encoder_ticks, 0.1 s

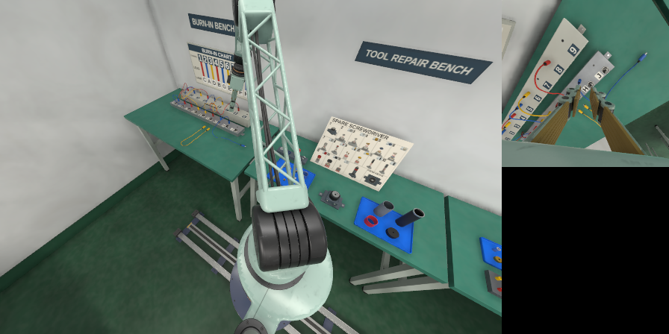R joints 48 56 73 20 49 -94, 747 -669 990, 23 13 -96, -55 84 -2, 26. Torso joints 224. Base. Camera 23 147 1648, 36 -52 -78, -82 -57 0
2595,2685,2880,2273,2606,976,26,224,0,0,2048

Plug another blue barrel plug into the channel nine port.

2556,2667,2895,2120,2610,1143,26,224,0,0,2048
